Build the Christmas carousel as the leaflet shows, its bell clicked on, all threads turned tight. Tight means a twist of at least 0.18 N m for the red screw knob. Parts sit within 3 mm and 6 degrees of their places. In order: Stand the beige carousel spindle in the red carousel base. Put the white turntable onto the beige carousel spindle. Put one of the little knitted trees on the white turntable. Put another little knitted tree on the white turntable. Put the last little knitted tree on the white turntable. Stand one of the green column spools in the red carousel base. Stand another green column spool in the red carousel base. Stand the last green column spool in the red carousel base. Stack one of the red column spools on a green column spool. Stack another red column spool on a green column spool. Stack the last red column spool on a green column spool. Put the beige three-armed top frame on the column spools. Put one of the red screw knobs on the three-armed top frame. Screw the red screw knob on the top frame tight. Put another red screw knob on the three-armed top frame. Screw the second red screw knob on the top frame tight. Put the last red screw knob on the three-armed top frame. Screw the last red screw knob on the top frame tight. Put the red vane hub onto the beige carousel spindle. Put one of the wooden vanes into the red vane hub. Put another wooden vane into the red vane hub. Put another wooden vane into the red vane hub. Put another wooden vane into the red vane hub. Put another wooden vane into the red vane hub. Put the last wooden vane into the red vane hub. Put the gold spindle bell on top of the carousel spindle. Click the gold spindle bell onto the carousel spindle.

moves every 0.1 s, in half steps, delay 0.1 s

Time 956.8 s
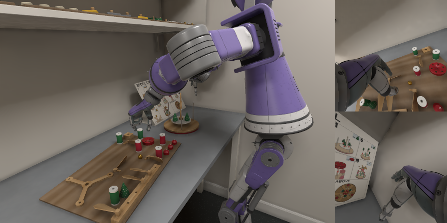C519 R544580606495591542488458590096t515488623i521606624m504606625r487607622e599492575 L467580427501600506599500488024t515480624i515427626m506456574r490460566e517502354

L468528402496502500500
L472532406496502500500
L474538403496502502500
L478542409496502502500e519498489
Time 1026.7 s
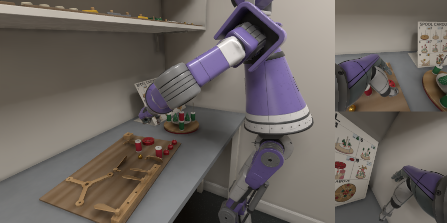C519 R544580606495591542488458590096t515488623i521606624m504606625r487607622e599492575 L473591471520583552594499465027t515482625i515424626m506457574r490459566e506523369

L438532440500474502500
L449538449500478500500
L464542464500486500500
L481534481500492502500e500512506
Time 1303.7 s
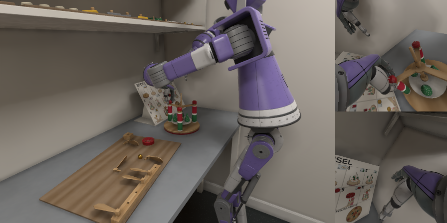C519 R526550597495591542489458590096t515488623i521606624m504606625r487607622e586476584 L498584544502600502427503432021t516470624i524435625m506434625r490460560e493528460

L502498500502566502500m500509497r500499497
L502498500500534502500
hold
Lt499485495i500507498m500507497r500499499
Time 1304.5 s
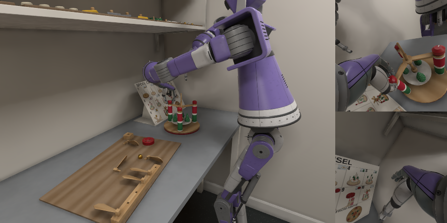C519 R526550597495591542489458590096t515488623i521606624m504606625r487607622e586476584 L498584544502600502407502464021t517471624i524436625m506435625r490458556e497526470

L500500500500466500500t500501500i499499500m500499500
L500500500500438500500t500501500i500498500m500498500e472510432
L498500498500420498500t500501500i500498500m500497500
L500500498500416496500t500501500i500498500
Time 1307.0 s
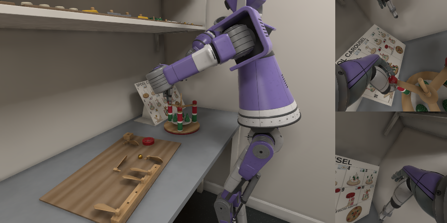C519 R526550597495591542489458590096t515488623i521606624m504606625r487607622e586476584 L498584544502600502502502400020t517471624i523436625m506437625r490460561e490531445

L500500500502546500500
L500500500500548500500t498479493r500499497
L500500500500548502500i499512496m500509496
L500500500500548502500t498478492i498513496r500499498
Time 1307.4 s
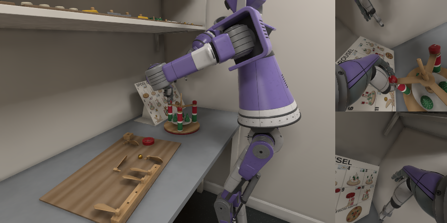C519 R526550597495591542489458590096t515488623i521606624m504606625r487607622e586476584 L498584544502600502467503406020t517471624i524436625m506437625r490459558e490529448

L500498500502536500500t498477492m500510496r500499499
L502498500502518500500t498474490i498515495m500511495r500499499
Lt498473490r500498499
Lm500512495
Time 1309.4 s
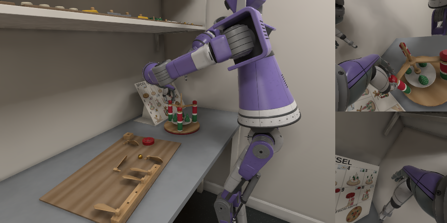C519 R526550597495591542489458590096t515488623i521606624m504606625r487607622e586476584 L498584544502600503413503451019t517470624i525436626m505437625r490456555e495528465

Lt496469487i496519493
L500498498500502500500
L500498498500508500500
L500498498500516500500
L500498500500520502500
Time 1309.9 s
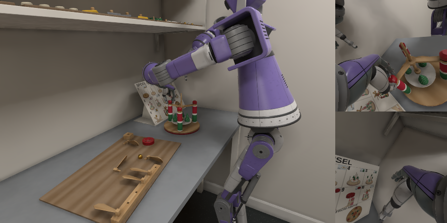C519 R526550597495591542489458590096t515488623i521606624m504606625r487607622e586476584 L498584544502600503411503454018t515469624i525436626m505437625r490456555e496528467

L500500500500494500500
hold
hold
hold
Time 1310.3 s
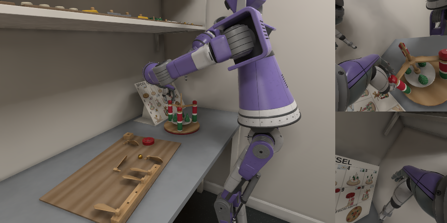C519 R526550597495591542489458590096t515488623i521606624m504606625r487607622e586476584 L498584544502600503412503453018t513469624i525436626m505437625r490456555e495528466

hold
R505494508 Lt500481493i497512496m501509496
R509494513 Lt500497499i499502499m500502499
R513522521 Lt500501500i500499500m500499500
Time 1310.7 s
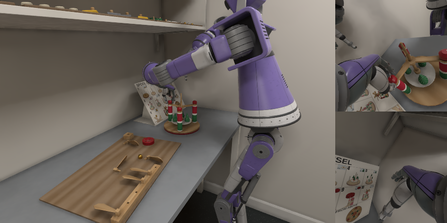C519 R526549598495591542489458590096t515488623i521606624m504606625r487607622e588475585 L498584544502600503412503453019t514470624i525436626m505436625r490456555e495528466

R516556525 Lt500501500i500499500m500499500
R516578525 Lt499501500i500498500m500498500
R516584523 L500496500t500502500i500498500m500498500
R513582517500498500500 L500480498t500507500i500493500m500493500r500501503
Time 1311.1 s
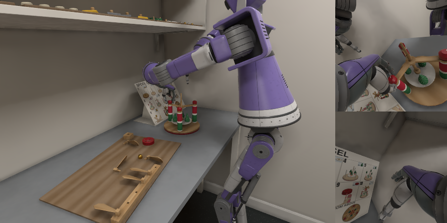C519 R529562603495591542489458590096t515488623i521606624m504606625r487607622e587484587 L498584544502600503412503453024t514472624i525433626m505434626r490456555e495528466

R509578513 L500462496t501512500i499489499m501487499r500501505
R505564510 L493462482t501515500i499486499m501484499r500501505
R502548504e482526495 L484472465t501517500i499484500m501483500r500501505
R502528500e486512495 L470488440t501515500i499486500m501486500r500501505
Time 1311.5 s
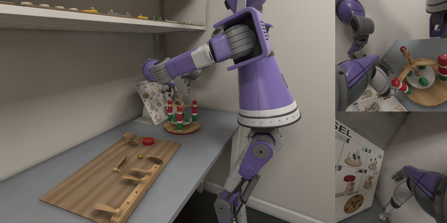C519 R531578606495591542488458590096t515488623i521606624m504606625r487607622e583492587 L497577541502600503412503453051t514486624i524420625m506419625r490458561e492526461

L463506422r500502504
L458522410r500501503
L458526410500498498500t500502500e485506421
L458532412496488496500e489506421
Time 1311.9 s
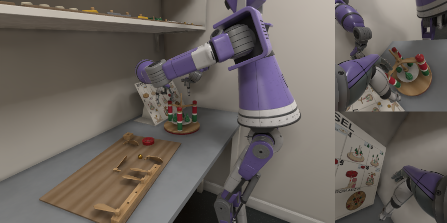C519 R531580606495591542488458590096t515488623i521606624m504606625r487607622e582493586 L489579524502600503412503453075t515498624i524409625m506408625r490459566e488527444

L458536410494478496500e495510418
R500500500 L463536420494472494500e501510426
L463532428492468495500
L466536434492466495500
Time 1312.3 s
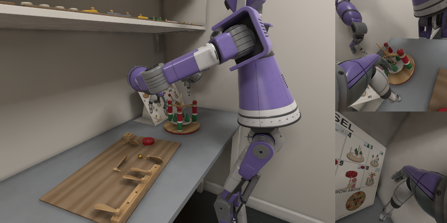C519 R531580606494591542488458590096t515488623i521606624m504606625r487607622e583493586 L480586505505600500421504438076t515499624i524408625m506408625r490459566e488529427

L468536436492464495500
L470536438492466495500
L470540438492466495500
L470548438494466494500
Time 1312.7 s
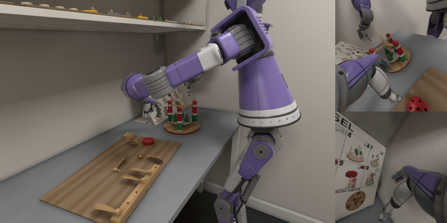C519 R531580606494591542488458590096t515488623i521606624m504606625r487607622e582493586 L473595491510599495441502419076t515499624i524408625m506408625r490459566e491531416

L470550440494470494500
L475550452494476496500
L484546469496484498500e506508494
L493530484498492498500
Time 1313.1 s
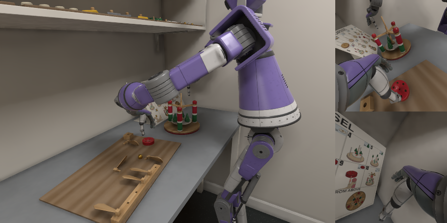C519 R531580606494591542488458590096t515488623i521606624m504606625r487607622e582493586 L468605479515599493459500409076t515499624i524408625m506408625r490459566e493534411

hold
hold
hold
L502518500
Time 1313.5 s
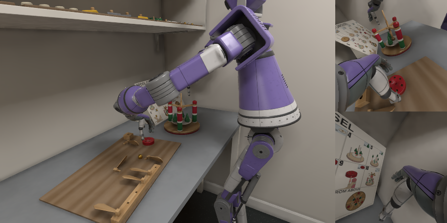C519 R531580606494591542488458590096t515488623i521606624m504606625r487607622e582493586 L467608478516598493461500408076t515499624i524408625m506408625r490459566e493534411

L504534502
L504542502
L498536500500500502500
L500522500
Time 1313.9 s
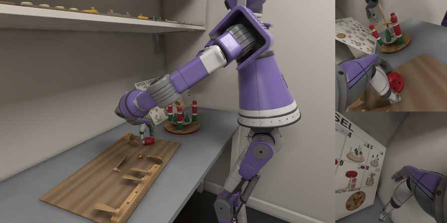C519 R531580606495591542488458590096t515488623i521606624m504606625r487607622e582493586 L468616478516598493461500408076t515499624i524408625m506408625r490459566e495538415

L500508500
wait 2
Lt500496500i500504500m500503500
Lt500494500i500506500m500505500
Li500506500m500505500
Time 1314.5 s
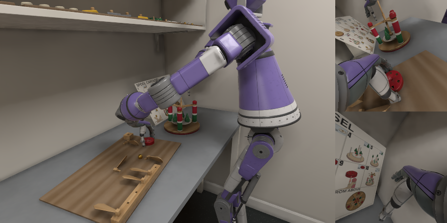C519 R531580606495591542488458590096t515488623i521606624m504606625r487607622e582493586 L468617478516599493461500408072t515497624i524411625m506409625r490459566e495538415

Lt500495500i500506500m500505500
Lt500495500i500506500m500505500
Lt500495500i500505500m500505500
Lt500501500i500500501m500505500
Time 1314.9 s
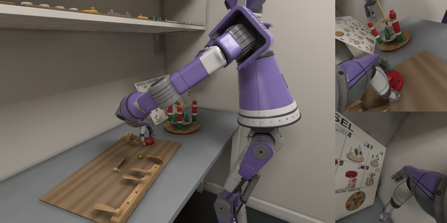C519 R531580606495591542488458590096t515488623i521606624m504606625r487607622e582493586 L468617478516599493461500408061t515492624i524417625m506416625r490459566e495538415

Lt500499500i500501500m500500501
Lt500493500i500503500m500501500r500500499
Lt501486499i500506499m500504499r500500497
L500498500t501483499i499507500m500507499
L500488500t501485499i499508499r500500497
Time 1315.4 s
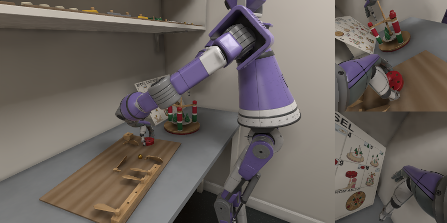C519 R531580606495591542488458590096t515488623i521606624m504606625r487607622e582493586 L468617478516599493461500408059t515490624i524417625m506417625r490459564e495538415

L500476500t501484499i499509499m500508499r500500497
L500472500t501485499
L502470500r500500497
L506460508
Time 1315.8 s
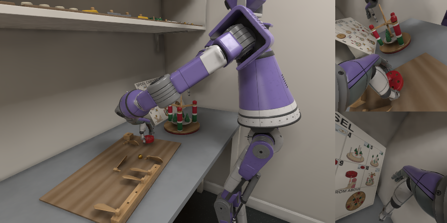C519 R531580606494591542488458590096t515488623i521606624m504606625r487607622e582493586 L468612478515599493461500408058t515490624i524418625m506417625r490459561e494536412

L513448517t501484499r500499497
L528434530500502500500e489470485
L539428540e487468491
L545424549500502498500r500499498
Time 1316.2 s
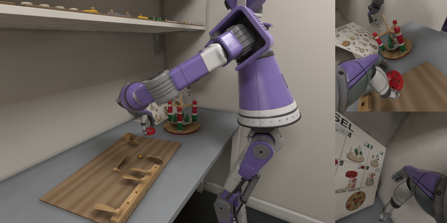C519 R531580606495591542488458590096t515488623i521606624m504606625r487607622e582493586 L472599483515599493460499408058t515490624i524418625m506417625r490458557e492530409

L550422555500504498500
L554426557
L554428557500504500500
L554428559
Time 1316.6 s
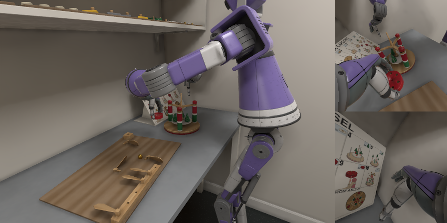C519 R531580606495591542488458590096t515488623i521606624m504606625r487607622e582493586 L483583495515599492458499409058t515490624i524418625m506417625r490457556e490525412

L556428561502504498500e482480537
L556434561502504498500
L558434562500504500500
L558436562500504500500
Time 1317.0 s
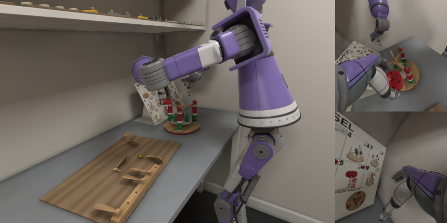C519 R531580606495591542488458590096t515488623i521606624m504606625r487607622e582493586 L496567509515599492455500411058t515490624i524418625m506417625r490457556e486521421

L560440562
L560442564500502498500
L556452563500502500500e496476568
L549474553502502500500e500484558
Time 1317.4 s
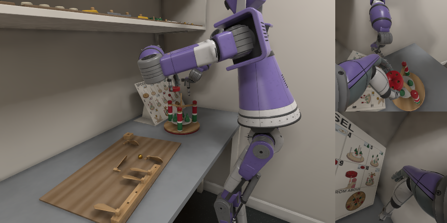C519 R531580606495591542488458590096t515488623i521606624m504606625r487607622e582493586 L509554523515598491453499412058t515490624i524418625m506417625r490457556e484517436

L536498538
L519504521
L504500506
hold
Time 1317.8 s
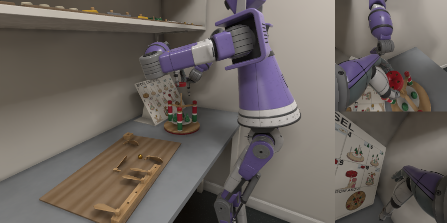C519 R531580606495591542488458590096t515488623i521606624m504606625r487607622e582493586 L515553530515599492453500412058t515490624i524418625m506417625r490457556e485517442

hold
hold
hold
L500518500502500502500
L502538498502500504500
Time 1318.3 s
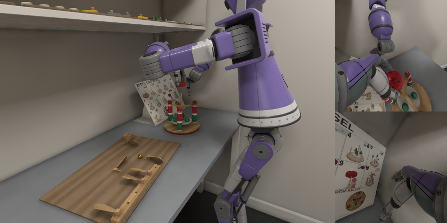C519 R531580606495591542488458590096t515488623i521606624m504606625r487607622e582493586 L515553530515599492453500412058t515490624i524418625m506417625r490457556e485518441

L502546498504500504500
L502542500504500504500
L502526500
L500508500
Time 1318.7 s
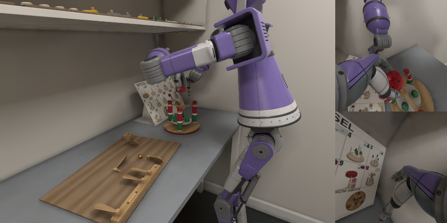C519 R531580606495591542488458590096t515488623i521606624m504606625r487607622e582493586 L516562530512599495453501412058t515490624i524418625m506417625r490457556e486522440

hold
hold
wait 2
L500500500502500500500
L498504500
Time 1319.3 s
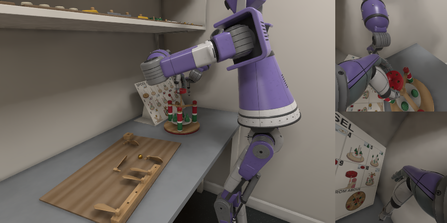C519 R531580606495591542488458590096t515488623i521606624m504606625r487607622e582493586 L515563530512599495453502412058t515490624i524418625m506417625r490457556e486522439

L498506500
L500506500500498500500
L500506500
L500508500
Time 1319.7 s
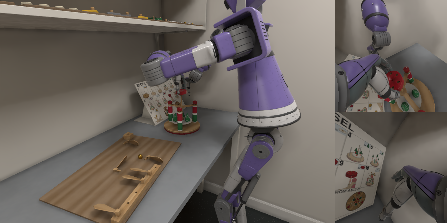C519 R531580606495591542488458590096t515488623i521606624m504606625r487607622e582493586 L515564530512599496454502411058t515490624i524418625m506417625r490457556e486523439

L500508500
L500506500
L500504500
hold
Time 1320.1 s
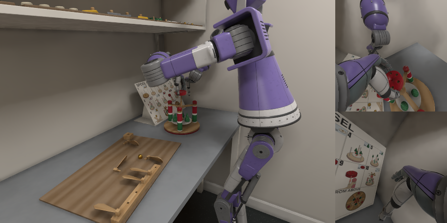C519 R531580606495591542488458590096t515488623i521606624m504606625r487607622e582493586 L515566530512599496454502411058t515490624i524418625m506417625r490457556e486524439

L500502500
hold
hold
hold
L500508500
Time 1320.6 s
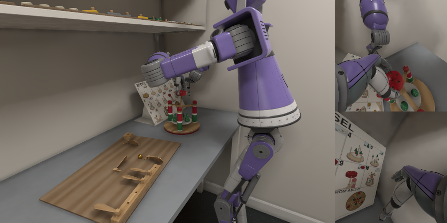C519 R531580606495591542488458590096t515488623i521606624m504606625r487607622e582493586 L515566530512599496454502411058t515490624i524418625m506417625r490457556e486524439

L500520500500502498500
L500532500
L500540500500500500500
L500540500
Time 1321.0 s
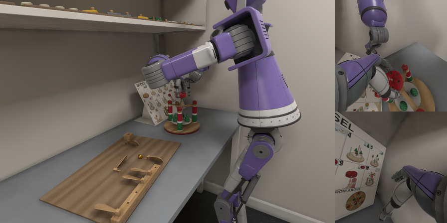C519 R531580606495591542488458590096t515488623i521606624m504606625r487607622e582493586 L515571530513599496453502412058t515490624i524418625m506417625r490457556e487527439

L500532500
L502516500
L502506500
hold
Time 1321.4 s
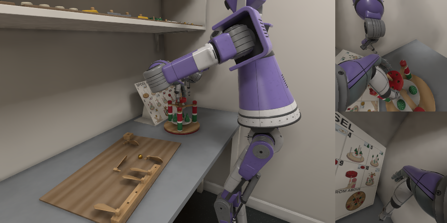C519 R531580606494591542488458590096t515488623i521606624m504606625r487607622e582493586 L515577530513599496453502412058t515490624i524418625m506417625r490457556e488530439

hold
Lt500488499i500506500m500506498
Lt500496500i500502500m500502500
Lt500501500i500499500m500499500
Lt500501500i500499500m500499500
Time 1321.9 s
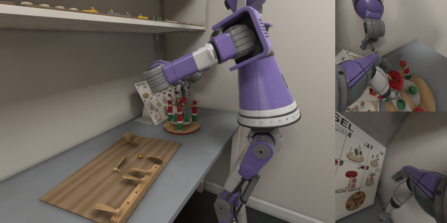C519 R531580606495591542488458590096t515488623i521606624m504606625r487607622e582493586 L515577530513599496453502412059t515491624i524418625m506417625r490457556e488530439

Lt500502500i500498500m500498500
Lt500502500i500497500m500497500
Lt500505500i500494500m500494500r500501502
Lt500504500r500501505
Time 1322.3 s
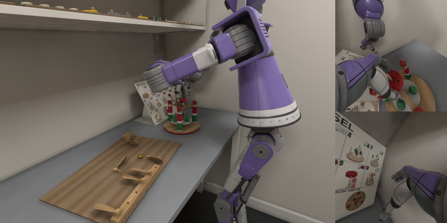C519 R531580606495591542488458590096t515488623i521606624m504606625r487607622e582493586 L515577530513599496453502412065t515494624i524415625m507414625r490457556e488530439

Lt500502500r500502506
Lr500502506
L500498500r500501505
L500488500e494488500
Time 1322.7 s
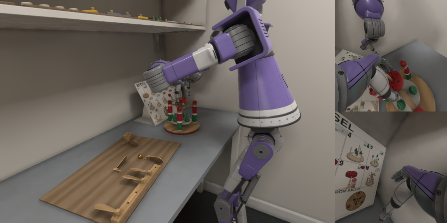C519 R531580606495591542488458590096t515488623i521606624m504606625r487607622e582493586 L515577530513599496453502412072t515497624i524410625m507410625r490460563e488530439

L500478500r500500502
L500474500r500500501
L500474500
L500484500
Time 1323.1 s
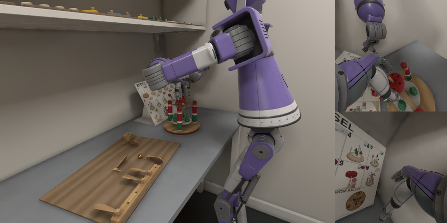C519 R531580606494591542488458590096t515488623i521606624m504606625r487607622e582493586 L515572530513599496453502412072t515497624i524410625m507410625r490460566e487526439

hold
hold
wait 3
Lt500501500i498497500m499505499
Lt500506500i496492500m498522491
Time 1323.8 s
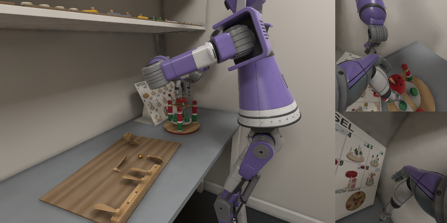C519 R531580606495591542488458590096t515488623i521606624m504606625r487607622e582493586 L515571530513599496453502412072t515497624i524410625m506411625r490460566e487526439

Lt500512500i494489500m499542470
Lt501513499i494488499m501538456
Lt501509498i495492498
Lt500504499m501506482
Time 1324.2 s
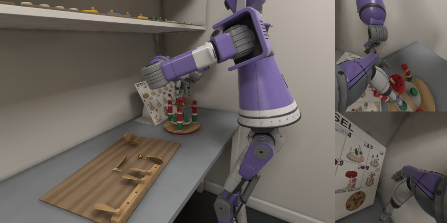C519 R531580606495591542488458590096t515488623i521606624m504606625r487607622e582493586 L515571530513599496453502412070t515510624i517396624m506455583r490460566e487526439

Lm500502493
Lm500500495
hold
hold
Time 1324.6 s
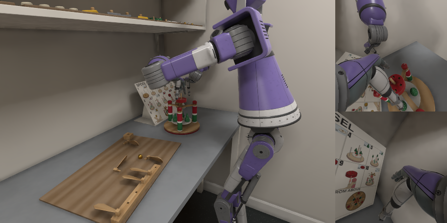C519 R531580606495591542488458590096t515488623i521606624m504606625r487607622e582493586 L515571530513599496453502412071t515512623i515396624m506456575r490460566e487526439

R502480496 L501490480t500498501i500503501
R503456488 L501480456t500492501i500508501
R506440472 L502486430500498502500t500489501i500512501
R511432457 L500498408t500487501i500510500
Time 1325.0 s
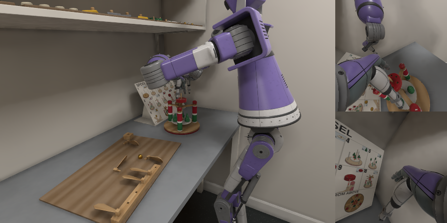C519 R532572603494591542488458590096t515488623i521606624m504606625r487607622e585487587 L516568521512599496454502411061t515506624i515405627m506456574r490460566e486525430

R517434445 L494508400
R518438435 L489514396500498502500t500495499i500507499
R519450429 L487518395t500497498i500510499e525476390
R519468429 L483518399t500492499i500511500
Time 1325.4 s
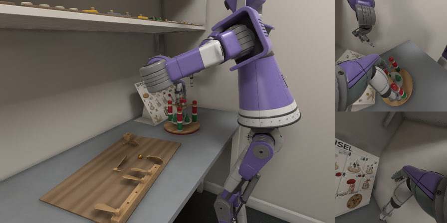C519 R536558589494591542488458590096t515488623i521606624m504606625r487607622e586480586 L514571499510599497455502411045t515496625i515416625m506456574r490460566e490522406

R517496445 L480520399498498502500t500489500i500512500
R510522465 L478522401t500488500i500512500
R503522484 L474522401500498502500t500489500i500511500
L472524402500496502500t500491500i500505500
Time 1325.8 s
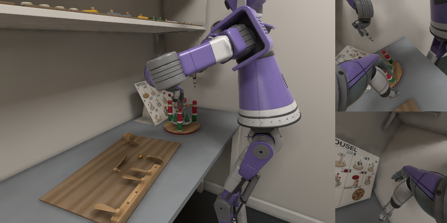C519 R539560581494591542488458590096t515488623i521606624m504606625r487607622e581482584 L509575476509600497456501410024t515482624i515430625m506456574r490460566e500515385

R500500500 L470526402t500491500i499503500
L466526402498498502500t500499499i500505499
L464526406500498504500t500499500i500501500
L462528406500498504500
